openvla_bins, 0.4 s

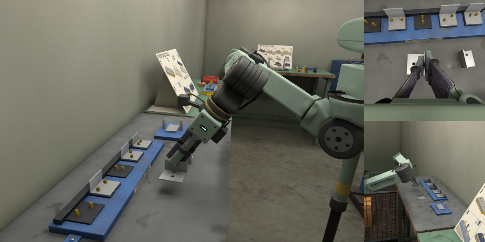R -13 88 645, -58 71 40, 27 -30 92, 2. Camera 364, 3 -95 -32

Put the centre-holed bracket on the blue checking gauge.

98 116 130 131 48 101 1
